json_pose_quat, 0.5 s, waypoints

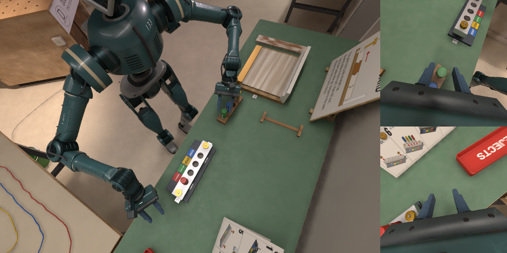R 549 -430 933, 61 -16 -77, -25 -97 1, 43. L 457 110 926, 29 -56 -78, -89 -46 0, 44. Base. Camera 695 -250 1663, -37 23 -90, 73 68 -13
{"right": {"position": [0.549, -0.430, 0.933], "rotation": [0.045, 0.934, -0.115, 0.334], "gripper": 0.043}, "left": {"position": [0.457, 0.110, 0.926], "rotation": [0.175, 0.805, -0.490, 0.285], "gripper": 0.044}, "base": [0.000, 0.000, 0.000]}

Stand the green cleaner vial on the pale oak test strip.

{"left": {"position": [0.457, 0.109, 0.899], "rotation": [0.175, 0.805, -0.489, 0.286]}}
